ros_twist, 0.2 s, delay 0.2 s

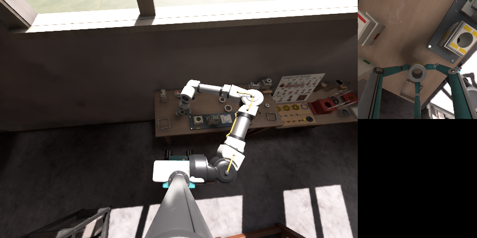R 470 -24 117, 0 10 -100, -99 -11 -1, 46, tips 0 -30 200, 25 15 201, -25 15 200. Base. Camera 47 -4 1060, 36 1 -93, 1 -100 0

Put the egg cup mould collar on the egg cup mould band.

twist: {linear: {x: -0.073, y: -0.211, z: 0.033}, angular: {x: 0.14, y: 0.01, z: -0.01}}
gripper: {position: 0.031}
thumb: {thumb_x: 0.000, thumb_y: 0.000, thumb_z: 0.000}
index: {index_x: 0.000, index_y: 0.000, index_z: 0.000}
middle: {middle_x: 0.000, middle_y: 0.000, middle_z: 0.000}
cmd_vel: {linear: {x: 0.000, y: 0.000}, angular: {z: 0.00}}
